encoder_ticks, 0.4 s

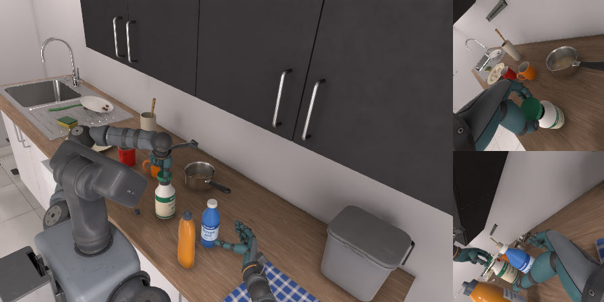R joints 88 69 -114 113 -129 -25 -65, 441 -73 141, -8 100 -2, 100 8 0, 94, tips 15 -8 124, 21 101 125, 4 101 125, -12 101 121, -28 100 105. L joints 131 49 -112 108 82 -105 107, 444 259 190, 0 -1 -100, -53 -85 1, 49, tips 14 -14 124, 24 -77 126, 6 -79 125, -10 -43 56, -22 -41 51. Torso joints 708. Camera -140 -519 872, 66 56 -51, 68 -73 9
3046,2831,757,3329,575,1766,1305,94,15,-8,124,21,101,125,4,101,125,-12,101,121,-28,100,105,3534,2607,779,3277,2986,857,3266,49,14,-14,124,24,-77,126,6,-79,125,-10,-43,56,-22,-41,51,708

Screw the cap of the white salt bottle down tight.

3046,2831,757,3330,575,1766,1304,94,15,-8,124,21,101,125,4,101,125,-12,101,121,-28,101,104,3496,2616,764,3307,2954,879,3299,34,15,-33,121,23,-67,124,6,-70,123,-11,-43,56,-21,-41,51,708
